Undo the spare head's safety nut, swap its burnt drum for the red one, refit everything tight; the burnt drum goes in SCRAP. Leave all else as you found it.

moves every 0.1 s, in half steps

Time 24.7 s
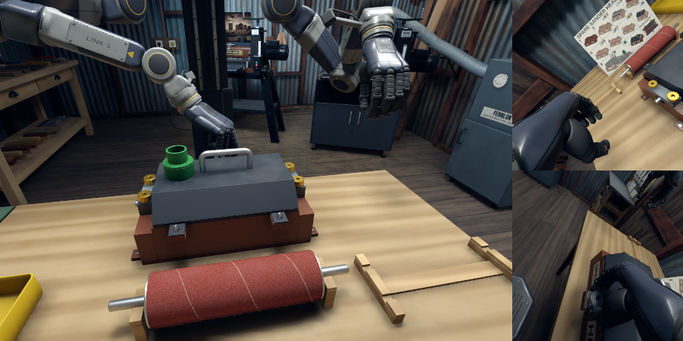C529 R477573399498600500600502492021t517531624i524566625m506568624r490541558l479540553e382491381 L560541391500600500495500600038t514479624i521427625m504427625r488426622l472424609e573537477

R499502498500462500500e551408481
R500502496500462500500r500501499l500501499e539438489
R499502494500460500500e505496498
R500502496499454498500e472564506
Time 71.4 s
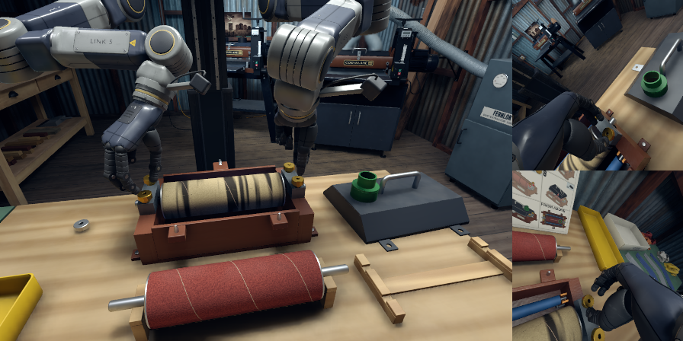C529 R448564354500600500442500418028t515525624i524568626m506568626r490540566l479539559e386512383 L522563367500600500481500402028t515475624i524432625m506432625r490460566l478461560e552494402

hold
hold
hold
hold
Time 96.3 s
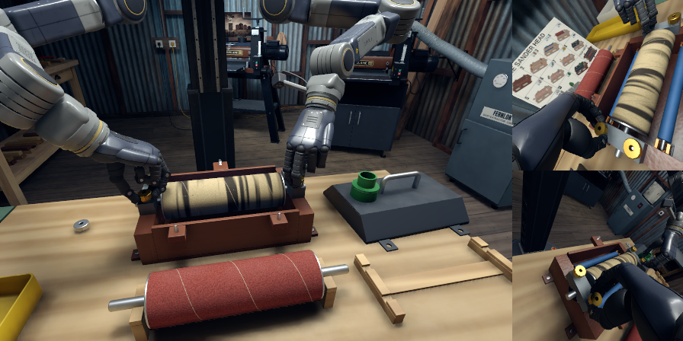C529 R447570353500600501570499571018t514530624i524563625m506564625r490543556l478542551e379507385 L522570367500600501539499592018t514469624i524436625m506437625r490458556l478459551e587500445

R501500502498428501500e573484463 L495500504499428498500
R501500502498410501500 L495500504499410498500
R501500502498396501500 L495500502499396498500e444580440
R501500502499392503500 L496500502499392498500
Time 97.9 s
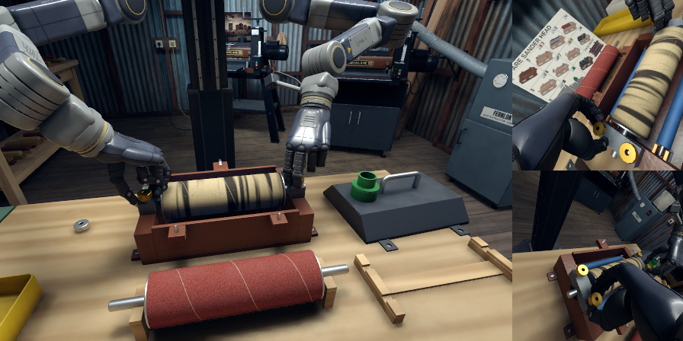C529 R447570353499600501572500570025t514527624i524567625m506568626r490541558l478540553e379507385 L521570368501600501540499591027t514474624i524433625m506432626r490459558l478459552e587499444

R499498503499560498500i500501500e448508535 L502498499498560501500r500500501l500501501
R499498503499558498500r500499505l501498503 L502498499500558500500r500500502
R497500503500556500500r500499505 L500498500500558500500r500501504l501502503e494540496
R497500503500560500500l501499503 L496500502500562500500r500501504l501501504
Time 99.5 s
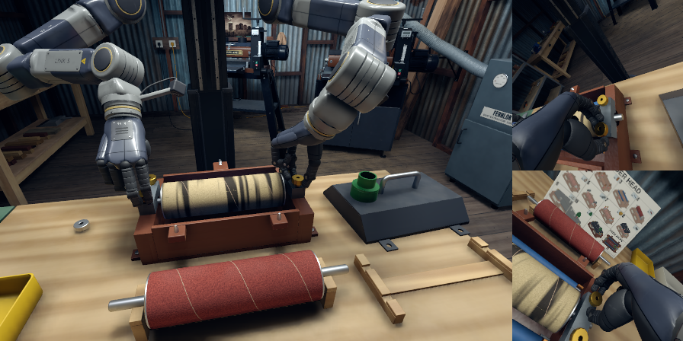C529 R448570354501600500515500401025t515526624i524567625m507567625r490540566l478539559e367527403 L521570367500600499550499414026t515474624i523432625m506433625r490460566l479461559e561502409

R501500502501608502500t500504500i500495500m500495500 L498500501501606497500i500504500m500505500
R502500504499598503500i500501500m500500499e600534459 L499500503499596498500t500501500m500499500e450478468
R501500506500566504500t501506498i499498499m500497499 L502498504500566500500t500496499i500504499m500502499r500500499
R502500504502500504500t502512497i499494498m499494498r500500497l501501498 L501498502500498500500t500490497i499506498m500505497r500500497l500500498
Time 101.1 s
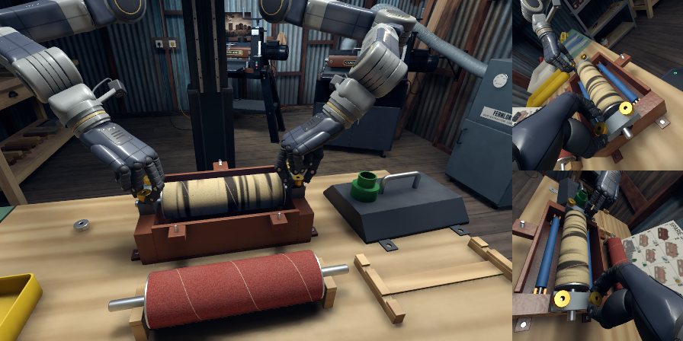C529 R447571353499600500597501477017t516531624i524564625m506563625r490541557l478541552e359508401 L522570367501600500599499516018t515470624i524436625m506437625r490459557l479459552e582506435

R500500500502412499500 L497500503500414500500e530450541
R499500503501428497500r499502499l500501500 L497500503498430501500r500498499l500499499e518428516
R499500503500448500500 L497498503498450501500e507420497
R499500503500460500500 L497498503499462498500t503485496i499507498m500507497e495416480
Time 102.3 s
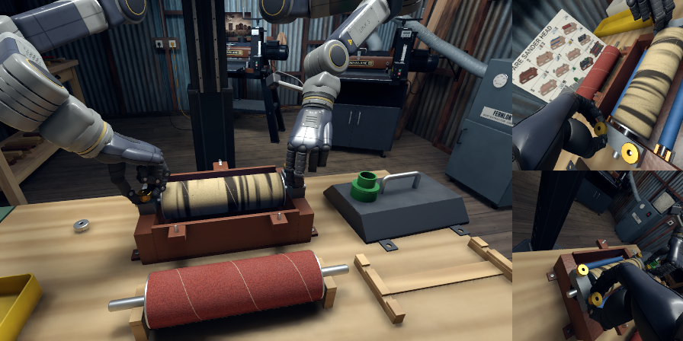C529 R447570353500600501563500577017t515530624i524563625m506563625r490543556l478542551e382510384 L522570367500600500531500595018t514469624i524436625m505437625r490457556l478458551e585485437

R498500501500444500500 L495500504500442500500i498508497
R498500501500416500500e578476465 L495500502500414500500e479588472
R501500502500398500500 L495498502500396500500
R501500502500392500500e587474474 L496498502500390500500e437572423
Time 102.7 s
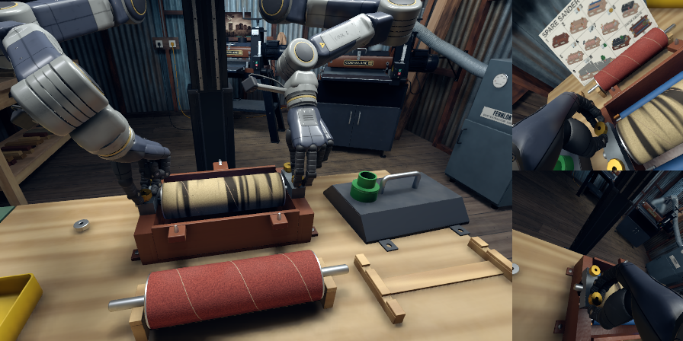C529 R448570353499600500510500600017t515530624i524563625m506563625r490543556l478542551e397505378 L522570367500600500473500596018t515469624i523436625m506437625r490457556l478458551e581502432

R501500502500398500500 L496500502500394500500
R499500503500408500500 L496500500501406497500e430550433
R499500503500434500500 L496498502501432497500
hold
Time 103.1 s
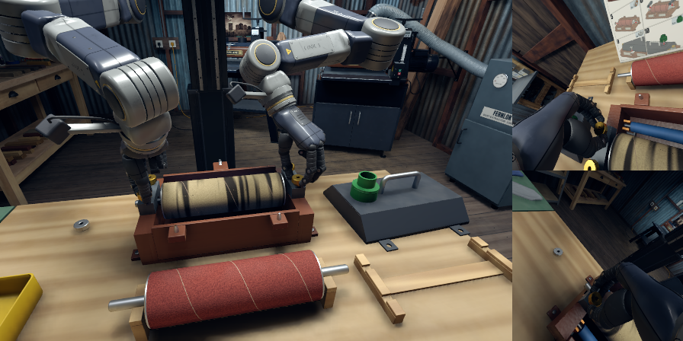C529 R448570353499600500447499585017t515530624i524563625m506563625r490543556l478542551e408501375 L521570367500600499419500559018t515469624i523436625m506437625r490457556l478458551e568512419

Rt500508498i499496499m500496499 L496500502502496499500t502492498i500504499m500505499
R499500503499504498500t500499500i500499500m500499500 Lt500501500i500501500m500501500
Rt500498500i500501500m500501500 L496498502500502500500t500502500i500499500m500499500
Rt500497500i500503500m500503500 L496500502500502500500t500503500i500497500m500497500
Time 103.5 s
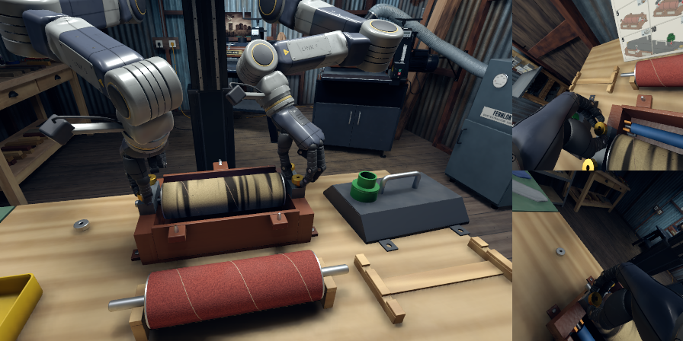C529 R448570353500600500446500584020t515528624i524564625m506564625r490543556l478542551e407501375 L521570367500600499418500558021t515471624i524435625m505436626r490457556l478458551e568512419

Ri500503500m500503500 Lt500503500i500497500m500497499
hold
Rt500499500m500502500r500499501l500499501 Li499500500
R499498503498520501500i500501500r500499502l500500503 L502498504502518499500
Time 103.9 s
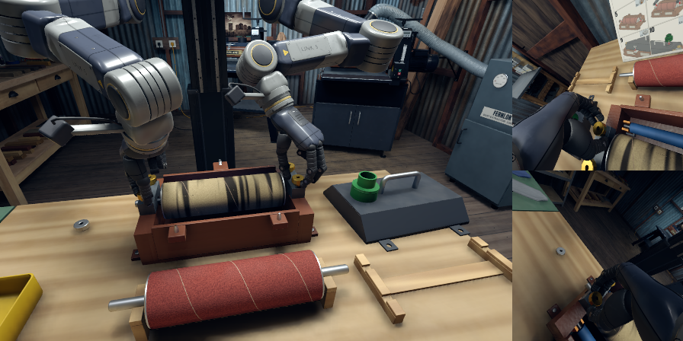C529 R448571353500600500446500584025t515527624i524567625m506567625r490543556l478542551e407501375 L521570367500600499419500558027t515474624i523432625m505432625r490457556l478458551e568512419

R499498503498552501500t500499500r500498506l500499504e486508502 L502498504502552499500i500501500e537472529
R496498502500580500500r500499504l501497504 L502498504500580500500
R496498502500598500500i499501500r500499506l501498505e444520512 L502498504500598500500r500502502l500501502e564444568
R497500503500606500500r500499505l501499503 L500498504499606498500i500499500m501499500r500501504l500501503e561434571
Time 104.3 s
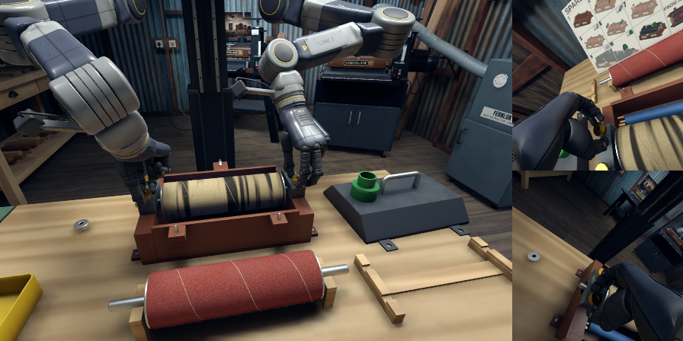C529 R448571353499600500498500600027t515526624i524568625m506568625r490541562l478539557e399504377 L521570367500600500461500592026t515474624i523433625m505432625r490458556l478458551e579504429

R497498503500608500500 L500500504500608500500t500501500r500503505l501502506e545422561
R497498503499592498500l501500502 L499498503500592500500r500501506l501501503
R499498503499562498500m500501500r500500501 L500496500498564501500
R498500501502542499500 L502498499499544503500r500499503l500500502e499438498
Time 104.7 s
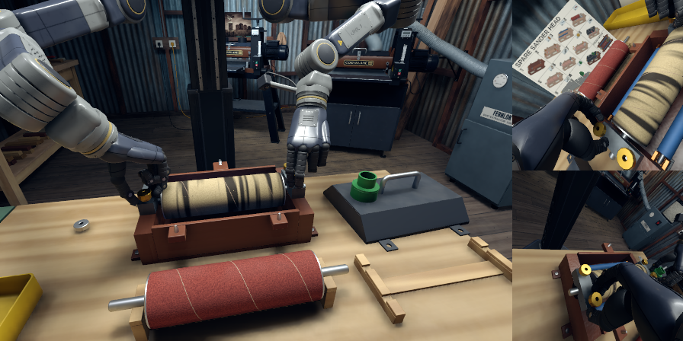C529 R447570353499600500561500580027t515526624i523568625m506568625r490540566l479539559e383509384 L521570368501600500527500596028t514475624i523432625m506431625r490460563l478460556e585488438

R498500501500538500500e468506517 L503500501501536502500r500500502
R499498503500538500500 L501500502500536500500r500500502
R497498503500536500500 L499498503500538500500l500500502e473432470
R499500503499534498500 L499496503498534501500r500500501
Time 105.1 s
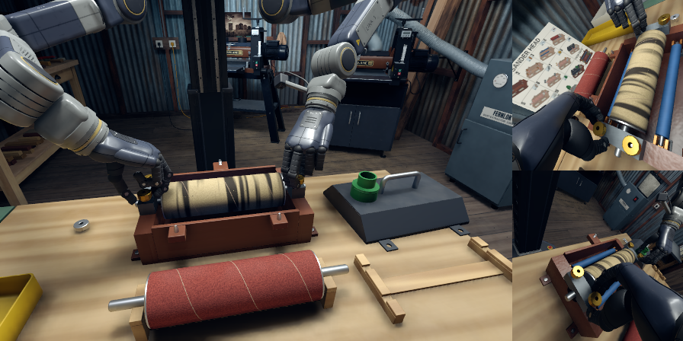C529 R447570353499600501581500559027t515526624i523568625m506568625r490540566l479539560e376510388 L522570368501600500553499585028t514475624i523432625m506431625r490460565l478460558e582474434

R499500503499532498500 L500498500497530499500e503510503
R499498503500530500500 L500500500499530498500l501501501
R500498504500528500500 L499500503500532500500e527584530
R502498504500528500500 L500498504501532502500
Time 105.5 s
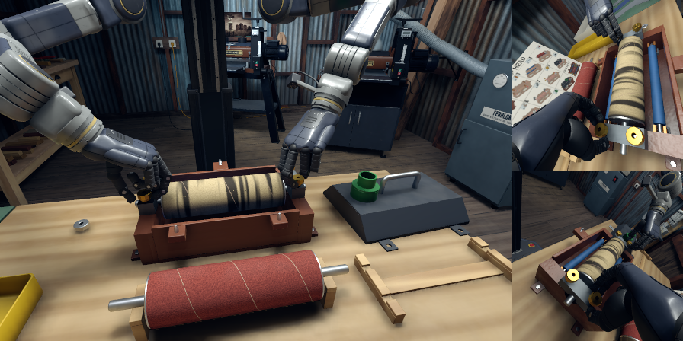C529 R447570353500600501592500538027t515526624i523568625m506568625r490540566l479539560e370512392 L522570367501600499571500571028t514475624i523432625m506431625r490460566l479461560e585482437

R501500502500530500500e481498515 L500498504500530500500
R499500503498530501500 L499500503499532498500
R497498503498546501500 L498500501499546498500
R497498503500570500500e459494536 L500500500500570500500
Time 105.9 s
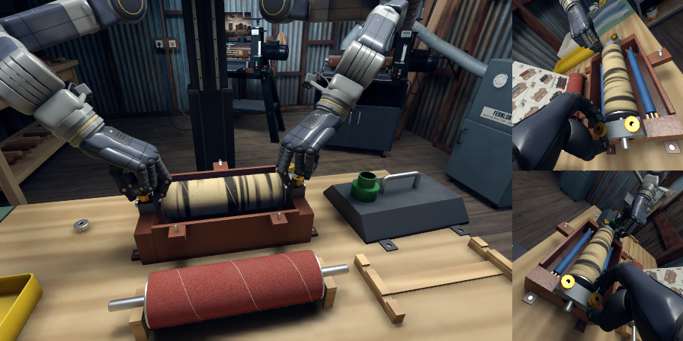C529 R447570353500600501599500511027t515526624i523568625m506568625r490540566l479539560e364512397 L522570367501600499588500548028t514475624i523432625m506431625r490460566l479461560e586494439

R497500503500584500500 L500498500500584500500
R499500503500582500500 L498498501500584500500e465528441
R502498504500578500500e486522528 L499500503499580498500
R502498505500578500500e505582540 L501500502499580498500
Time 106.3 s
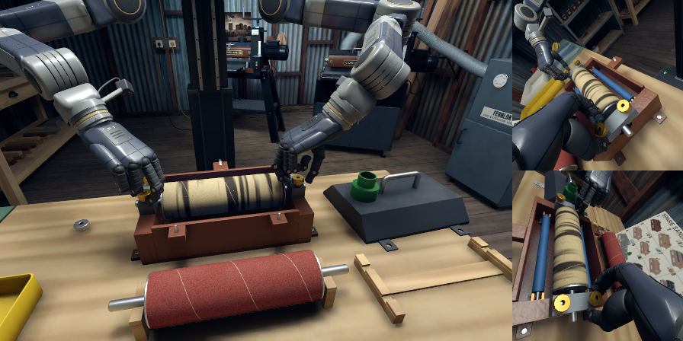C529 R447571354499600501588501453027t515526624i523568625m506568625r490540566l479539560e357511404 L522570367500600498599500488028t514475624i523432625m506431625r490460566l479461560e579501428

R502498504500582500500e522600538 L499500503499580498500
R500498500500586500500 L499498503499582498500
R500498500500594500500 L500498500501592497500e430492428
R500500500499600503500 L500500500501600497500
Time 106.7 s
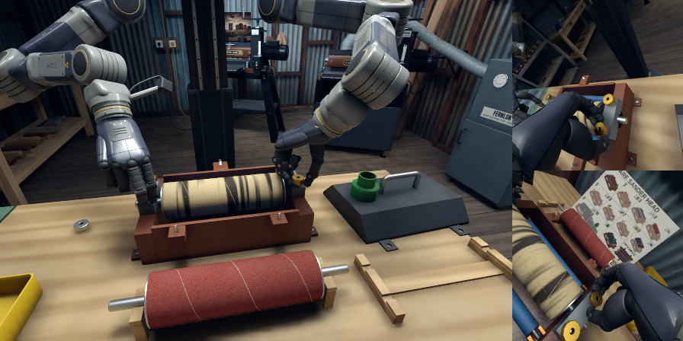C529 R448570354501600501541501409027t515526624i523568625m506568625r490540566l479539560e364529409 L521570367500600498572499431028t514475624i523432625m506431625r490460566l479461560e567500414

R498500501499572503500 L498500501500570500500
L501500502500528500500e478510486
R500500504501506502500 Le493524499
R502500504501526502500t500504500i500495500m500495500 L500498504499524498500t501495500i500505500m500504500
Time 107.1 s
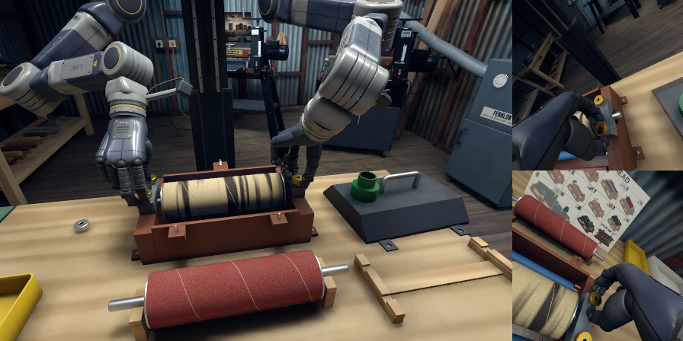C529 R447570354501600500510500401027t515526624i523568625m506568625r490540566l479539560e372535407 L521570367499600499546499411028t514475624i523432625m506431625r490460566l479461560e561502409

R501500502500568500500e564522467 L500500504499566498500e457484467
R500500500500590500500i500495500m500495500 L498500501499590498500i500505500m500504500
R501500502501590502500t500503501i500501500m500500499 L498498501499590498500t500501500i500501500m500504500
R500500504501548502500t501503499i500498499m500498499 L498498501500548500500t499500500i500502499m500499500
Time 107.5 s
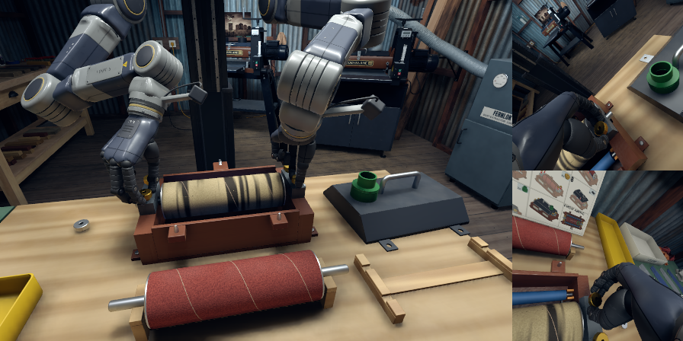C529 R448570353501600500453501412021t514528624i524564626m506565625r490540566l479539560e388540401 L521570367499600499490499401021t516471624i524435626m506436625r490460566l479461560e552499403

R500500504501478502500t502510497i499495498m500496498r500500498l500500498e477492504 L501498502500478500500t500493498i499505498m500502499r500500499l500500499e501502502
R499498503500426500500t502514495i499491497m500491497r500500497 L502498504500424500500t501486497i499509498m500505498r500500497l500500497
R499498503500402500500t501515495l501500497e405470536 L502498504500400500500t502483495i499510497m499508497e547520531
R499498503499392498500i499491498r500500497 L501498502500392500500t502490497i499507498m500505498r500500497l501500497
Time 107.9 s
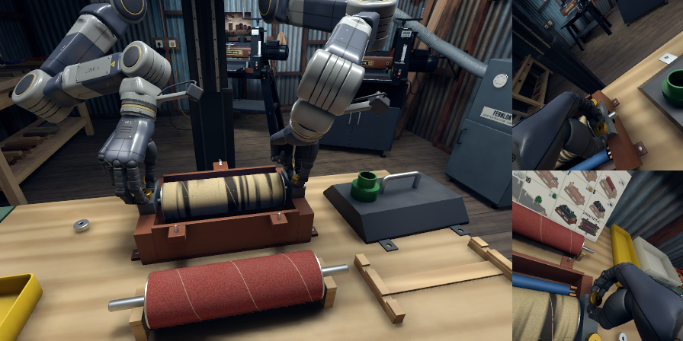C529 R448570353500600501493501400018t516530624i524564625m506563625r490540563l479539558e376537405 L521570367500600499531499405018t514469624i524436625m506436625r490460563l479461557e558501407

R499498503499390498500i499492498r500500497l501501497e409444532 L502498504499390503500t502489497i499507498r500500497l501499498e568524559
R500498504499396498500 L502498504499396503500t502490497l501499498
R499498503500408500500t500514496r500500497l500500498 L502498504501408502500t502489497r500500497l500500498
R499498503502416499500l500500498 L500498504501414502500t503486496i498508498m499506498l500500498
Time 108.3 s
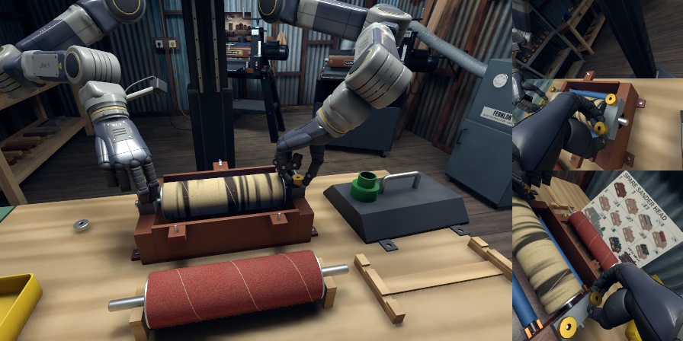C529 R447570353499600500565501424018t516531624i524564625m506564625r490540560l479540555e360524409 L522570367500600499589499454019t514470624i524436625m507436625r490460560l479460555e572506421

R499498503502418499500r500501497l500500498 L500498504498418501500t503488497i498507498m499505498r500499497l500500498e547516571
R498498501501418497500 L500498504498420501500t503490497i499506498m500504498l500499498
R498498501501418497500r500501498l500501498 L500498504500418500500r500499498e534506566
R498498501500416500500 L499498503501416502500t503488497i499507498m500505498r499499498l500499499e532492560
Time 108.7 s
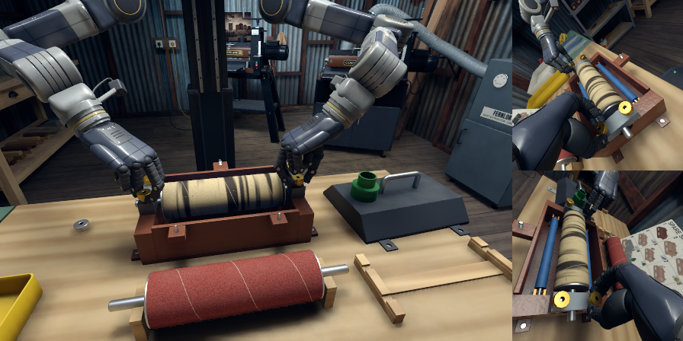C529 R447570353500600501597500476018t516531624i524564625m506564625r490541558l479540552e360516404 L522570367501600499599499515019t514470624i524436625m506436625r490459558l479459552e582509437

R501498502500414500500 L499498503501414502500t503487496i498508498m499506498l500499499
R501498502502420499500t499514496r500501499l500501499 L500498504500422500500t503485496i498509498m499507498r499499499
R501498502502432499500 L497498503500434500500r500498499e515464519
R499498503500438500500 L497498503500440500500i498510497e508452499
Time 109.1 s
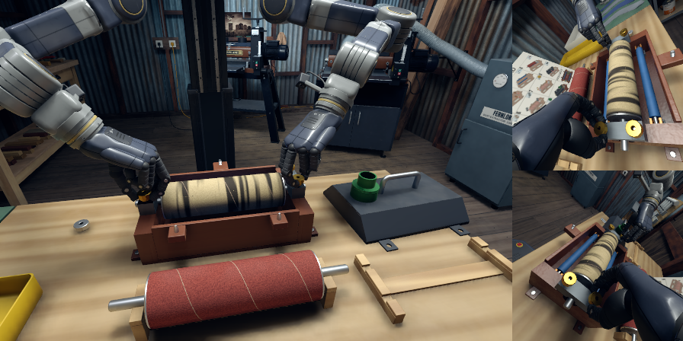C529 R447570353500600501594500534018t515531624i524564625m506564625r490542556l478541551e369515394 L522570367501600499574500567018t515469624i524436626m506437625r490458556l478458551e587503445

R499498503500440500500r499502499 L497500503500440500500t503487496i499508497m500505498
R501498502500438500500 L497500503501438502500t503489497i499507498m500504498
R501498502500438500500e557476457 L497500503499436503500t503487496i499508498m500505498
R501498502500436500500 L497498503500436500500t503486496m500506498
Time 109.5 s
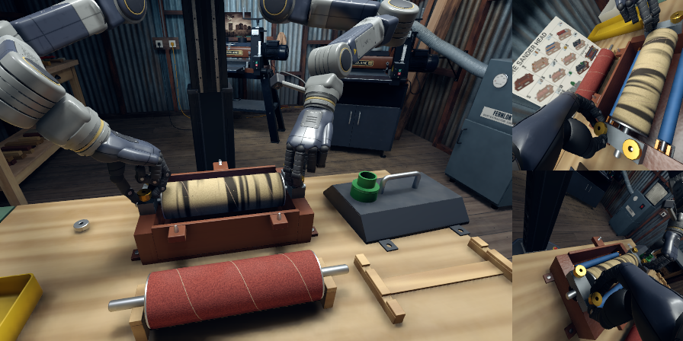C529 R447570353500600501569500572018t515531624i524563625m506564625r490543555l478542551e380512386 L522570367500600499537500593018t514469624i524436626m506436625r490457556l478458551e587502446

R501498502500424500500 L497498503500424500500t504485495i498509497m500507497
R501498502500406500500 L496500502500404500500e458582460
R501498502498394501500 L496498502500392500500
R501498502498392501500e584468473 L498498501500388500500e426566419
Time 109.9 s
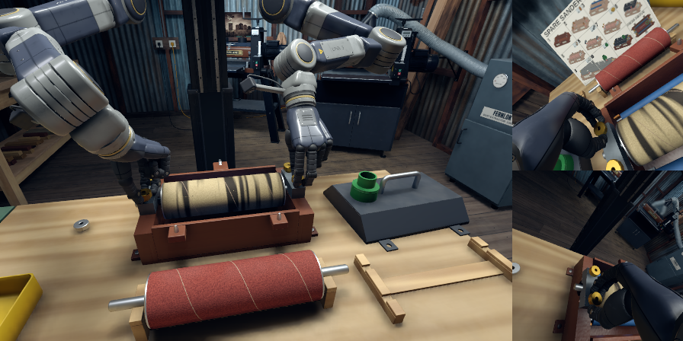C529 R448570353500600500508500600018t515531624i524563625m506564625r490543555l478542551e397507378 L521570367500600500471500596018t514469624i523437625m506436625r490457556l478458551e579519439

R501498502500398500500 L498498501500396500500
R499498503500408500500t501514495m500494498e552472488 L496498502502408499500m500506498e423540432
R499498503498458501500t500507498i499496499m500497499 L497500503502456499500t502493498i500504499m500503499
R499498503498528501500t500499500i500501500m500500499e492500501 L499500503501526497500t500501500i500499500m500499500
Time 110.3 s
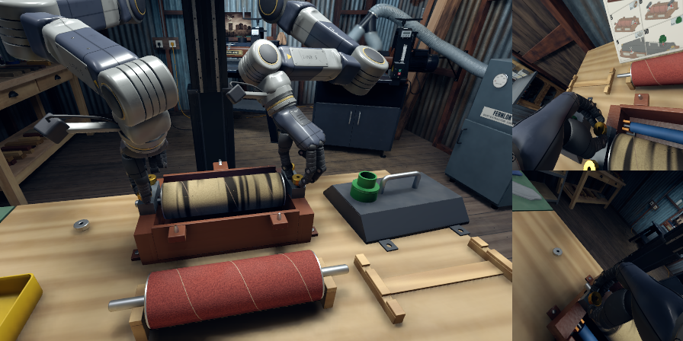C529 R448570353500600500451500587018t515531624i524564625m506564625r490543555l478542551e407502376 L521570367500600499422500563018t514470624i523437625m506436625r490457556l478458551e566527427

R499498503500578500500t500498500i500501500m500501500 L499498503501576497500t500502500i500498500m500499500e558464546
R499498503500600500500t500497500i500503500m500502500 L500500504502600499500t500502500i500497500m500497500
R496500502500606500500m500503500e426524520 L500500504502608499500t500502500i500497500m500497500e570440574
R496500502500608500500m500502500 L500500504502608499500
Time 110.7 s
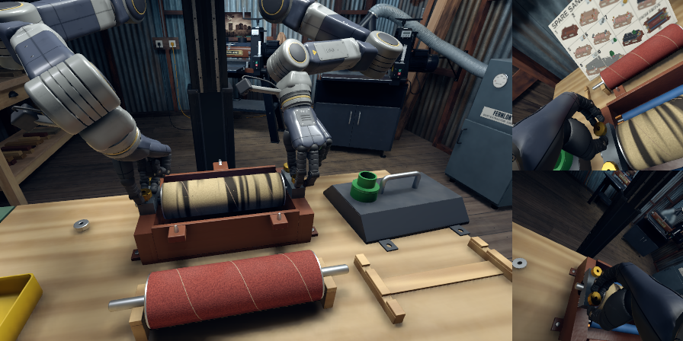C529 R448570353499600500518500598024t515528624i524567625m506567625r490543555l478542551e395506378 L521570367501600500480500598024t514473624i524434625m506434625r490457556l478458551e580517440

R496498502500598500500t500499500r500499502l500499501e415524536 L500500504500598500500i500498500m500499500r500501502l500501501e542420540
R497498503500580500500t500498500i500501500r500498506l501498505 L501498502500580500500l500500503
R497498503500568500500r500498504l500499504 L503498501500570500500t500501500r500503503l500501503
R499500503499564498500r500497504l500499503e444514536 L503498501501564502500r500502503l500500503
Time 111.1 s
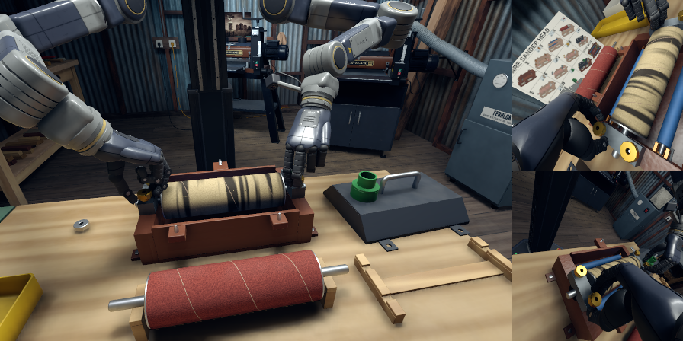C529 R447570353499600501574500568027t515526624i524568625m506568625r490541560l478540554e379511386 L521570368502600500543499590027t514474624i524432625m506432625r490458558l478459553e587500445

R499500503499562498500m500501500r500498504l501498503 L502498499499560503500m501500500
R497498503500558500500l501498503 L502498499498558501500r500500502l501500501
R497498503500556500500 L500498500500558500500r500500502l500500501e494540496
R499498503500564500500r500500502l501500502e457502537 L498500501500566500500r500500502l500500502
